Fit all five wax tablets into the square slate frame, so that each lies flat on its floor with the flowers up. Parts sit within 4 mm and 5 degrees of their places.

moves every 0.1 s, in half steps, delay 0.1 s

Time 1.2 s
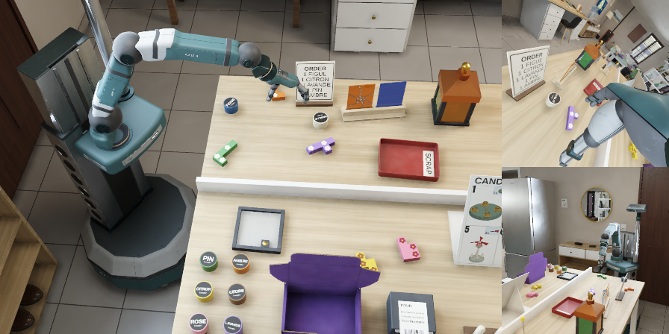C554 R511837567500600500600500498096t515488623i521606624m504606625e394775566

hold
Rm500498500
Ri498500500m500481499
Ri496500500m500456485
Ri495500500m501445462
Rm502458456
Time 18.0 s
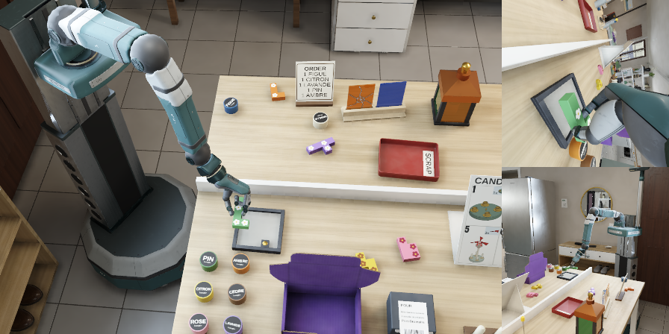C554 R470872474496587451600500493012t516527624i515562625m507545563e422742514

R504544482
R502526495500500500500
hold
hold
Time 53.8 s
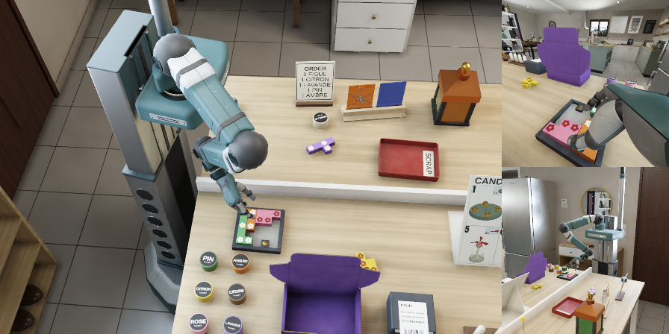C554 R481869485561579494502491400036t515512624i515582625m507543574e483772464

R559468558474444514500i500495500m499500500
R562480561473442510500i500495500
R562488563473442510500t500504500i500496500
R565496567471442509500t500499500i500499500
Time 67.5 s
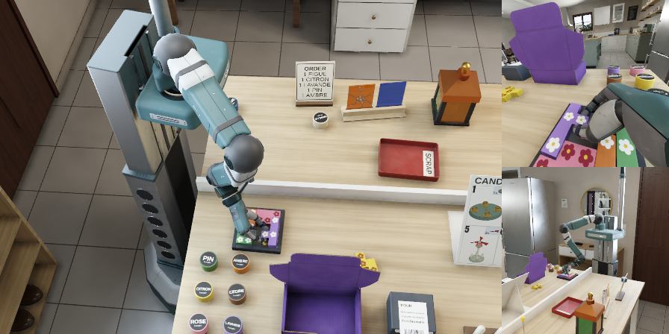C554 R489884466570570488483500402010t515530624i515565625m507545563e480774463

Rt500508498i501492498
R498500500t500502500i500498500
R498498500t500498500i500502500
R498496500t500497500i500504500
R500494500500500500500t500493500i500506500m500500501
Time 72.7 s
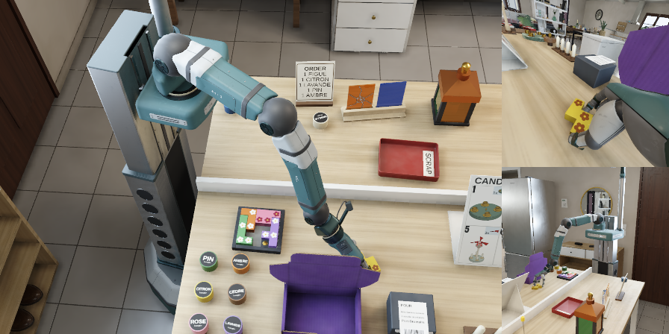C554 R564886443539591516540499408030t515514624i515575625m506544568e502760480

R509496503472442543500
R507498503471440537500m500500497
R507500505468440531500
R505500507466438528500
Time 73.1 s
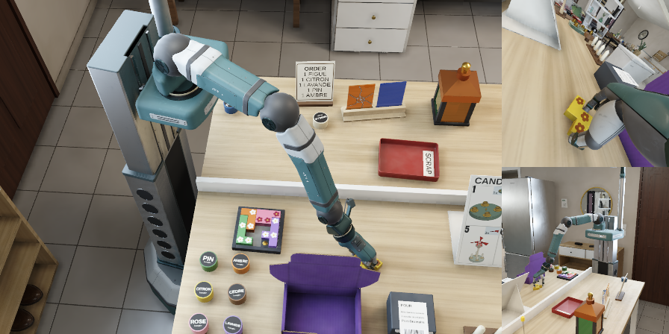C554 R564886443503600503578500437030t515514624i515575625m506544564e504757481

R504502510461438522500m500501498
R502502510458438519500
R499504508456440515500
R499502508451442512500
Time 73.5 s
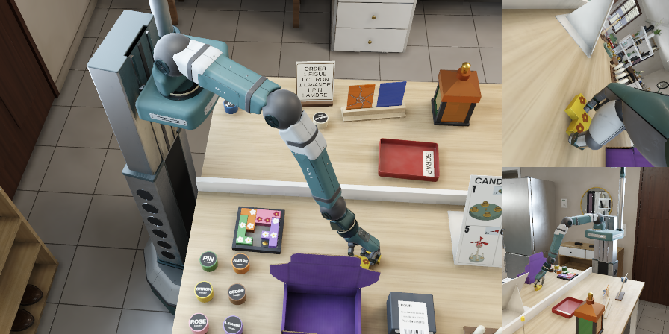C554 R564886443494596473597499476031t515514624i515575625m506545563e505757484

R498504510448446506500
R495506509448452502500
R493508507451462499500
R495506505461472498500
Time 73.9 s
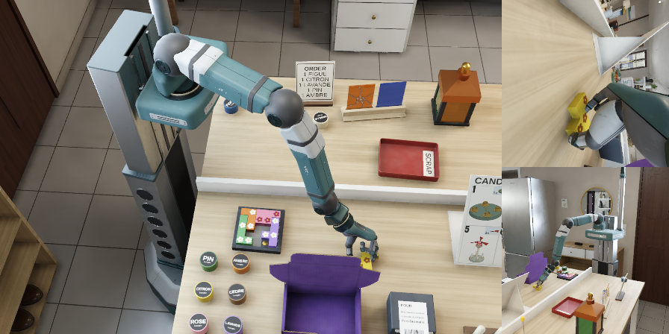C554 R564886444507580440599499510031t515514624i515575625m506545562e506760486

R496504503475484498500
hold
R498504500
hold
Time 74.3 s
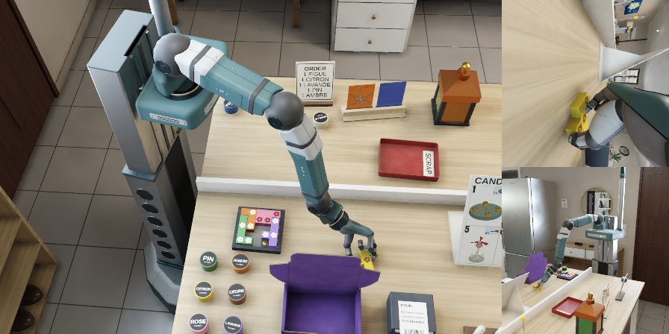C554 R564886444512573433598500517031t515514624i515575625m506545562e506762486

Rt500510499i501489498
Rt500503500i501496500
R498500498t500499500i500501500
R500500498t500497500i500503500
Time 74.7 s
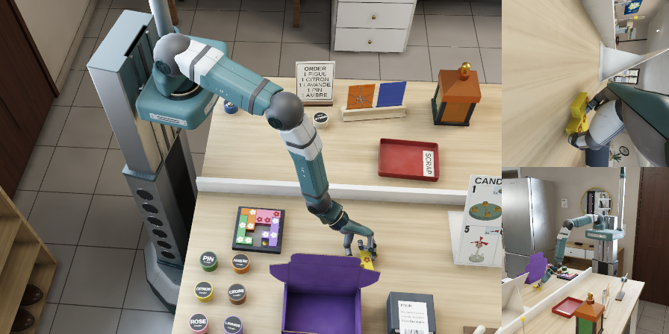C554 R564886444512573433598500517032t516514624i514576626m506545562e506762486

R500496498t500495500i501505500
R500484500t500493500i501509500m500499505
R500470500t500497500i501509500m500498507
R500476500i500504500m500499509
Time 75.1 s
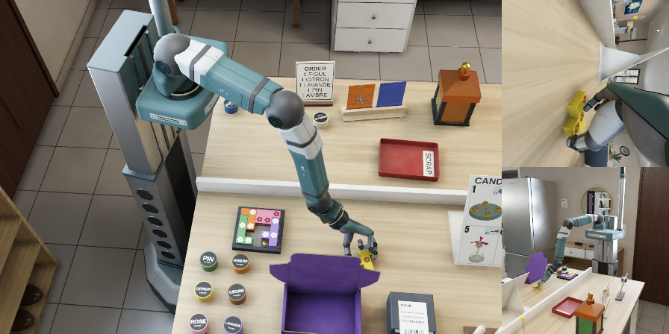C554 R564883444512573433598500517042t515508624i515585626m506543567e507759486

Rt500501500m500500506
Ri500498500m500501504
Rm500501503
hold
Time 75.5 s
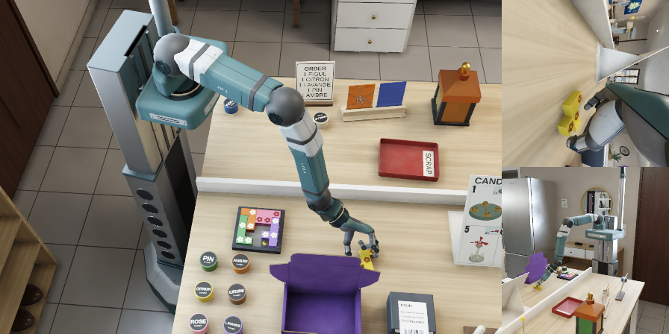C554 R564882444512573433598500517041t515509624i515585626m506544574e507757486

Rm500500501
R500498498508506497500t500488500i500513500
R502494498519516491500t500485500i500515500
R503492495530528483500
R503490493541538477500
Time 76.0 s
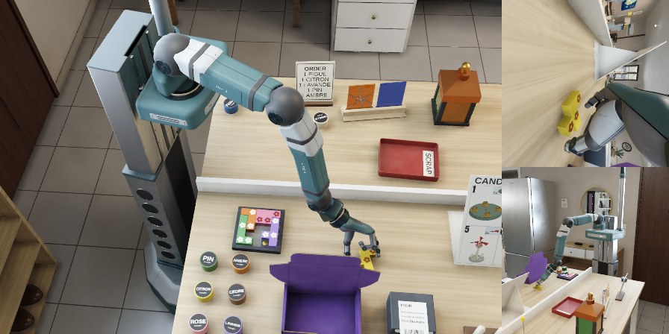C554 R564882444510578438599495510059t515497625i515598626m506544574e506756485

R503490491546544471500i500501500
R501492492547548466500
R499496492547548462500
R499496494547548460500
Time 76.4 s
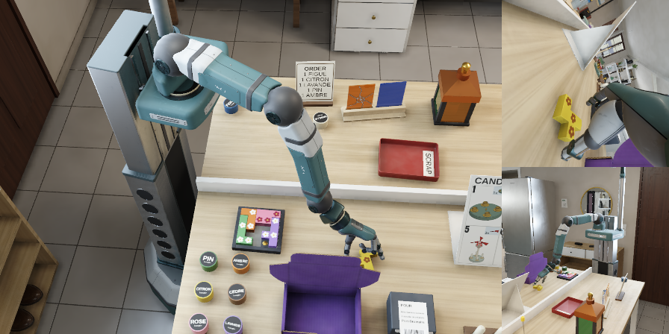C554 R565881443512591460595478479064t515494624i515600625m506544574e505755484

R499498494547548460500
R499498492549548462500
R501500492549546462500
R501500494551546464500
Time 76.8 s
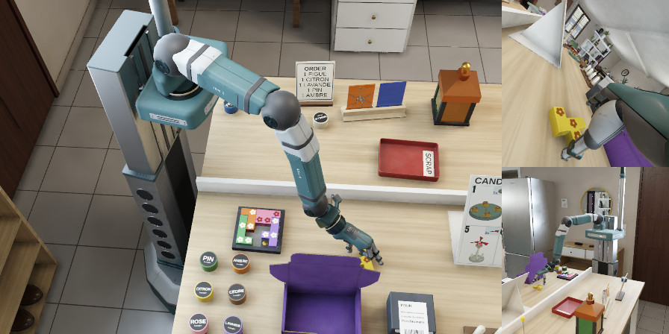C554 R565880443528595485574469440063t515494624i515600626m506544574e504756482

R499504494551546464500
R497504494551546462500
R497506496547544462500
R497506496541538465500
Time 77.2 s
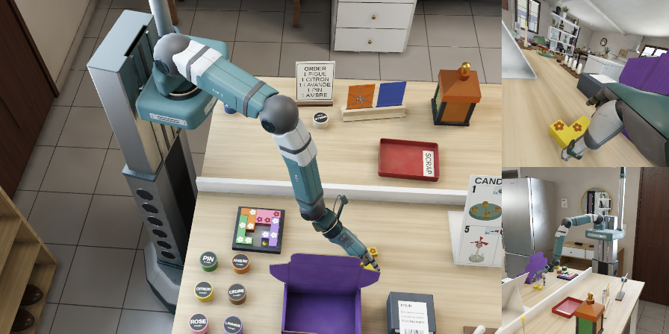C554 R566881443554584507537483409063t515494624i515600626m506544574e503760480

R498508498532530469500
R498508498524524474500
R498504498516516483500
R498502498
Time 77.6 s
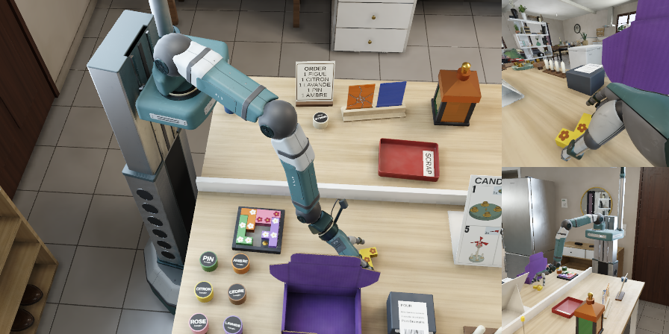C554 R566882443572569511516499401063t515494624i515600626m506544574e502764480

hold
R500500500500500500500
hold
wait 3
R498510500500500502500t500506500i500497500
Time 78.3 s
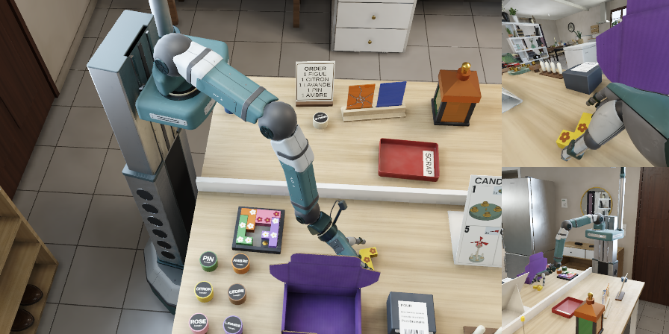C554 R566882443573567511514500401063t515494624i515600626m506544574e502764480

R498522500500498502500
R498526500498498502500i500497500
R500522500t499505500i500497500
R500512500500500500500t499505500i500496500
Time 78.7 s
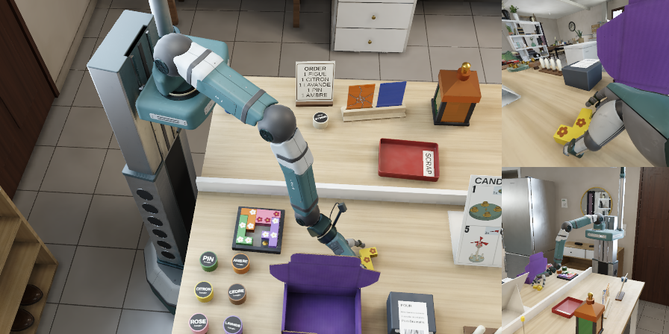C554 R566886443572569511515500401056t516499624i515596626m506544574e501767480

Rt500505500
Rt500505500i500497499
Rt500502500i500499500
R500500500t500507500i500494501m500500498
